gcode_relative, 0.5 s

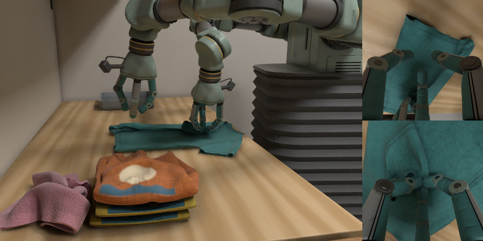R 409 113 29, 8 -23 -97, -13 96 -24, 1, tips 0 -9 143, 7 4 143, -8 4 143. L 598 207 106, 17 -17 -97, 89 -39 23, 32, tips 0 24 147, 21 -12 147, -20 -12 146. Base. Camera 479 1064 289, 0 -97 -24, -100 1 0

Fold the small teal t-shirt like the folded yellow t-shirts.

T1 G91 G1 X0.5 Y0.9 Z-0.8 A0.4 B0.3 C0.0 S13.9
T1 M100 (thumb) 0.0 -1.3 0.9
T1 M100 (index) 1.4 0.6 2.1
T1 M100 (middle) -1.4 0.5 1.6
T2 G91 G1 X-31.5 Y29.8 Z6.4 A-1.3 B1.5 C2.0 S31.9
